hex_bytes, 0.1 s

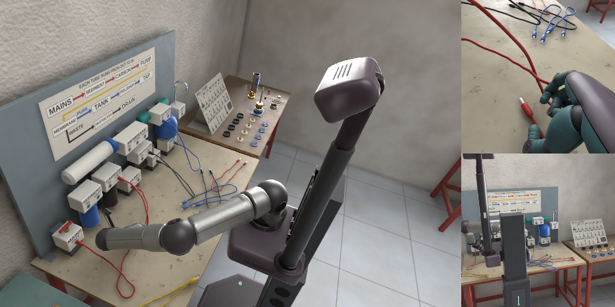R -269 1108 787, -27 87 42, 85 0 53, 20, tips 17 22 107, 17 72 108, 6 44 74, -10 40 66, -22 39 60. Base. Camera 1161, 9 62 78, 99 -14 0

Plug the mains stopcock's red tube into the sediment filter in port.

800800800800800800C9E800800800800800800800800800800800800800800800800800800
